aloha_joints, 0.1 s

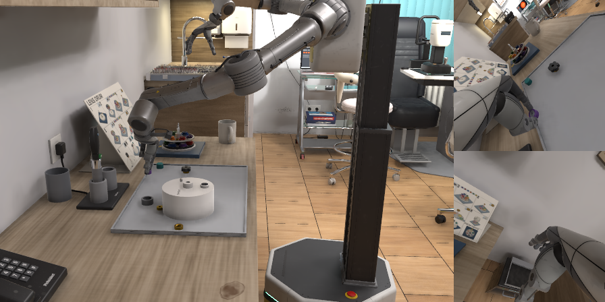R joints 71 77 -60 106 -113 69 -126, 634 -295 380, 0 0 -100, 100 -8 0, 104, tips 9 -10 133, 25 112 135, 7 113 135, -11 113 131. L joints 40 56 -51 69 109 -55 -86, 648 406 54, 16 2 -99, -13 99 0, 7, tips 16 -33 134, 17 -65 135, 7 -47 73, -11 -44 64. Torso joints 809. Base. Camera 117 1794 574, 18 -94 -30, -98 -19 1
[0.699, 0.986, -0.898, 1.211, 1.901, -0.966, -1.500, 0.07, 0.016, -0.033, 0.134, 0.017, -0.065, 0.135, 0.007, -0.047, 0.073, -0.011, -0.044, 0.064, 1.232, 1.339, -1.056, 1.845, -1.977, 1.207, -2.191, 1.00, 0.009, -0.010, 0.133, 0.025, 0.112, 0.135, 0.007, 0.113, 0.135, -0.011, 0.113, 0.131, 0.809, 0.000, 0.000, 0.000]

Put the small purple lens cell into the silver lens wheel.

[0.701, 1.011, -0.934, 1.388, 1.824, -0.893, -1.324, 0.00, 0.017, -0.044, 0.131, 0.018, -0.055, 0.132, 0.007, -0.047, 0.070, -0.011, -0.045, 0.062, 1.232, 1.338, -1.056, 1.844, -1.977, 1.206, -2.191, 1.00, 0.009, -0.010, 0.133, 0.025, 0.112, 0.135, 0.007, 0.113, 0.135, -0.011, 0.113, 0.131, 0.809, 0.000, 0.000, 0.000]
